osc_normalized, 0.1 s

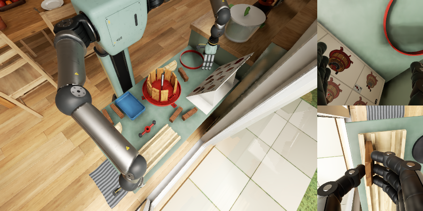R 646 -427 120, -7 0 -100, -100 1 7, 7, tips 0 -14 145, 23 10 147, 0 10 147, -23 9 147. L 425 421 135, 0 1 -100, -67 74 0, 126, tips 0 76 145, 23 -74 147, 0 -74 147, -23 -74 147. Base. Camera 722 -365 912, -31 33 -89, 70 71 2

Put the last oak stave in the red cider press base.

[0.004, 0.000, 0.013, 0.000, 0.000, 0.000, 1.00, 0.000, 0.000, 0.000, 0.000, 0.000, 0.000, 0.000, 0.000, 0.000, 0.000, 0.000, 0.000, 0.000, 0.000, 0.000, 0.000, 0.000, 0.000, -1.00, 0.000, 0.000, 0.000, 0.000, 0.000, 0.000, 0.000, 0.000, 0.000, 0.000, 0.000, 0.000, 0.000, 0.000, 0.000]
